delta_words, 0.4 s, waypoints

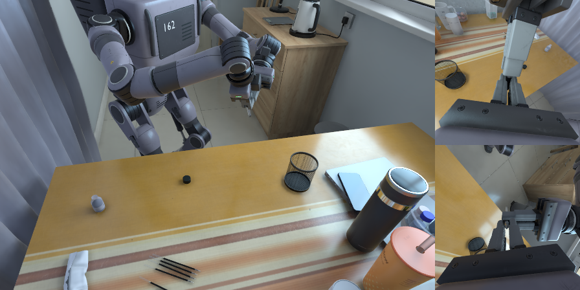R 97 390 651, 24 82 52, 16 -56 81, 13. L 104 420 670, -34 57 -75, -92 -1 40, 10. Camera 624, 2 66 75, 100 -3 0

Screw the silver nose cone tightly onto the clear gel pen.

R left 1 up 1 cw 1 close 13 L down 1 close 10
